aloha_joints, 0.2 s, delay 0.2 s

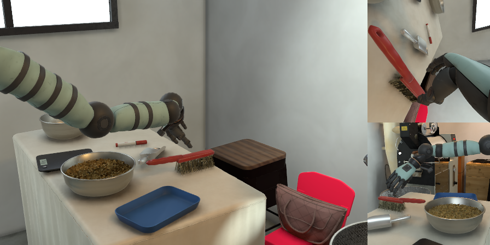R joints -9 44 49 -45 -44 -48, 683 253 117, 58 -3 -82, 0 100 -3, 67, tips 15 6 125, 24 88 126, 5 88 125, -14 88 122, -37 88 109. Torso joints 287. Camera -104 -1052 667, 50 82 -30, 85 -52 -1
[-0.154, 0.769, 0.849, -0.777, -0.773, -0.846, 0.70, 0.015, 0.006, 0.125, 0.024, 0.088, 0.126, 0.005, 0.088, 0.125, -0.014, 0.088, 0.122, -0.037, 0.088, 0.109, 0.287]

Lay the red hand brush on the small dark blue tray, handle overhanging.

[-0.156, 0.764, 0.799, -0.741, -0.733, -0.898, 0.67, 0.015, 0.007, 0.125, 0.024, 0.086, 0.126, 0.005, 0.084, 0.125, -0.014, 0.084, 0.122, -0.036, 0.083, 0.109, 0.288]
